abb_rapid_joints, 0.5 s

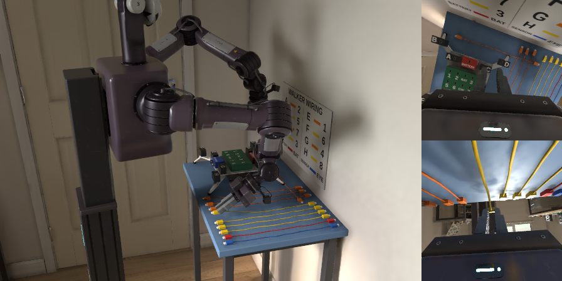R joints 86 20 -128 86 -70 51 155, 281 -120 42, -81 11 -57, -14 -99 0, 12. L joints 119 17 -122 95 -63 10 -8, 558 74 215, 27 2 -96, 10 -100 0, 19. Torso joints 749. Base. Camera -182 -1215 789, 34 86 -38, 93 -37 -2
T_ROB_R: MoveAbsJ [85.9,20.3,-128.3,86.0,-70.4,50.8,154.9], vmax, fine, tool0;
T_ROB_R: g_MoveTo 11.9;
T_ROB_L: MoveAbsJ [119.3,17.1,-121.8,94.6,-62.6,10.1,-8.3], vmax, fine, tool0;
T_ROB_L: g_MoveTo 18.9;
Set_torso [749.4];
Set_base [0.0,0.0,0.0];

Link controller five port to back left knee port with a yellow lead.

T_ROB_R: MoveAbsJ [96.3,27.8,-126.9,102.8,-68.1,34.8,159.1], vmax, fine, tool0;
T_ROB_R: g_MoveTo 0.0;
